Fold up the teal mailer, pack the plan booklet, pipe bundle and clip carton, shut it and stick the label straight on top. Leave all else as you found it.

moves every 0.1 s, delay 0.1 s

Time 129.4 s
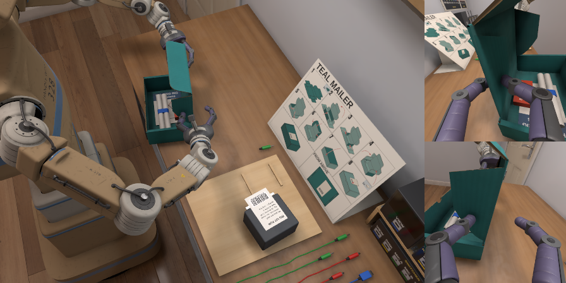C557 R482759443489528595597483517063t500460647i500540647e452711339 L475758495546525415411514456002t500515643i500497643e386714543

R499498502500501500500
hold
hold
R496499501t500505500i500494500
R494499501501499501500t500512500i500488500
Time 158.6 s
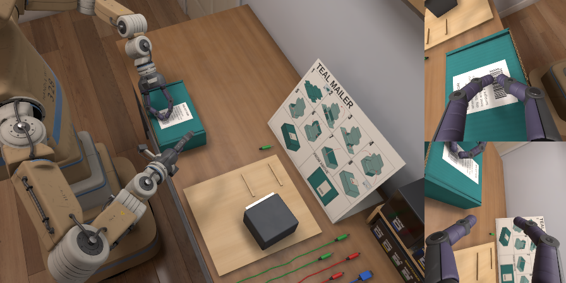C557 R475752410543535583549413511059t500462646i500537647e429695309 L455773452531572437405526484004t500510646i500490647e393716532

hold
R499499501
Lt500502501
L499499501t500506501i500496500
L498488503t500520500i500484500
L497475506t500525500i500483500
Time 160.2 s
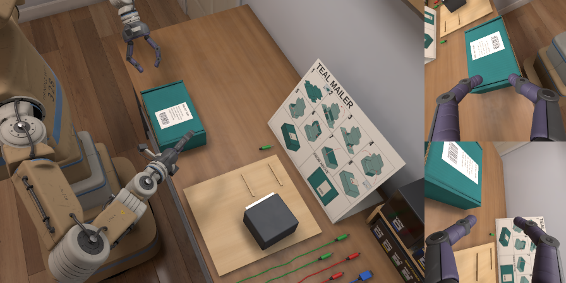C557 R475752411543535583549413511059t500462646i500537647e429695309 L441750490531572438405527484040t500529646i500472647e373702559

hold
L499499500
hold
hold
hold
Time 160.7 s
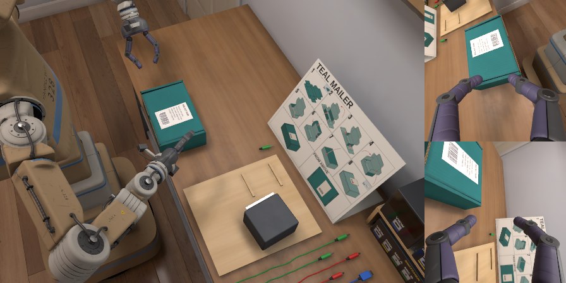C557 R475752411543535583549413511059t500462646i500537647e429695309 L441750492530572437405526484040t500529646i500472647e371701561

hold
hold
hold
hold
hold
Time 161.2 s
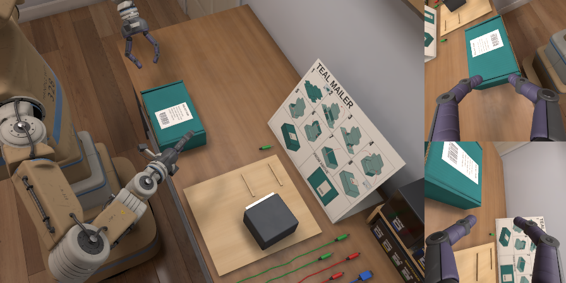C557 R475752411543535583549413511059t500462646i500537647e429695309 L441750492530572437405526484040t500529646i500472647e371701561

done
